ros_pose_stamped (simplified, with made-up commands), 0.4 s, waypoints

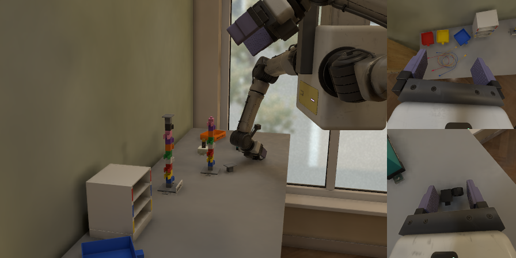R 130 -659 34, -55 -61 -57, -78 62 9, 60. L 325 388 607, 76 -16 -63, -40 -88 -26, 94. Base. Camera 419 1217 643, 1 -97 -25, -100 -1 0
right_pose: {position: {x: 0.1297, y: -0.6594, z: 0.0341}, orientation: {x: 0.403, y: -0.788, z: 0.164, w: 0.436}}
right_gripper: {position: 0.0598}
left_pose: {position: {x: 0.3246, y: 0.3879, z: 0.6075}, orientation: {x: -0.868, y: 0.245, z: -0.430, w: 0.029}}
left_gripper: {position: 0.0940}
base: {forward: 0.0000, left: 0.0000, turn_left: 0.000}

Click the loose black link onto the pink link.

right_pose: {position: {x: 0.1296, y: -0.6589, z: 0.0279}, orientation: {x: 0.403, y: -0.790, z: 0.164, w: 0.431}}
right_gripper: {position: 0.0439}
left_pose: {position: {x: 0.3246, y: 0.3879, z: 0.6074}, orientation: {x: -0.868, y: 0.245, z: -0.430, w: 0.029}}
base: {forward: 0.0001, left: 0.0002, turn_left: 0.000}
